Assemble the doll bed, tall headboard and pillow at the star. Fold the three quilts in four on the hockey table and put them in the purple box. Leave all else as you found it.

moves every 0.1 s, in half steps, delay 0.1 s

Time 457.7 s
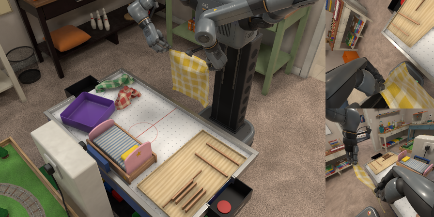C544 R501692558569572509492519402000t515543622i524548624m506550626r487547621e471638666 L548695519489577563425452546000t516461624i524449625m506453625r487453621e615604495

hold
hold
hold
hold
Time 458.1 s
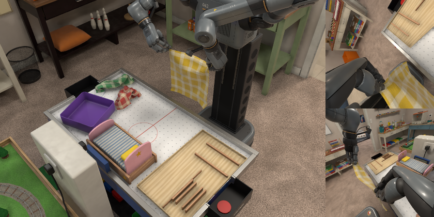C544 R501692558569572509492519402000t515543622i524548624m506550626r487547621e471638666 L548695519489577563425452546000t516461624i524449625m506453625r487453621e615604495

hold
hold
hold
hold
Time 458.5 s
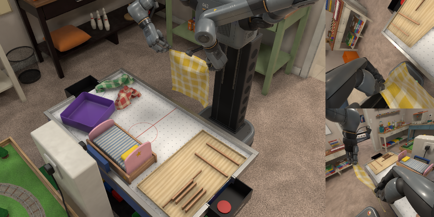C544 R501692558569572509492519402000t515543622i524548624m506550626r487547621e471638666 L548695519489577563425452546000t516461624i524449625m506453625r487453621e615604495

hold
hold
hold
hold
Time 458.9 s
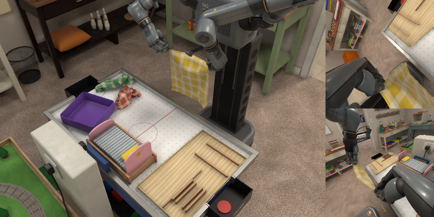C544 R501692558569572509492519402000t515543622i524548624m506550626r487547621e471638666 L548695519489577563425452546000t516461624i524449625m506453625r487453621e615604495

hold
hold
hold
hold
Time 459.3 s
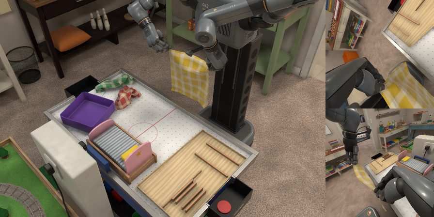C544 R501692558569572509492519402000t515543622i524548624m506550626r487547621e471638666 L548695519489577563425452546000t516461624i524449625m506453625r487453621e615604495

hold
hold
hold
R501506502 L500508500
R503516501 L501516502
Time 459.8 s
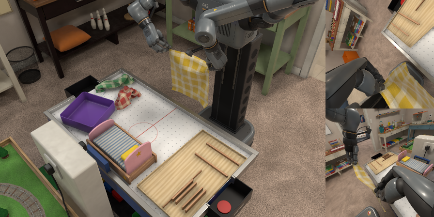C544 R501692558569572509492519402000t515543622i524548624m506550626r487547621e471638666 L548695519489577563425452546000t516461624i524449625m506453625r487453621e615604495

R504526503 L501524502
R504532503 L501532502
R502540504 L503542501
R502546504 L503550501
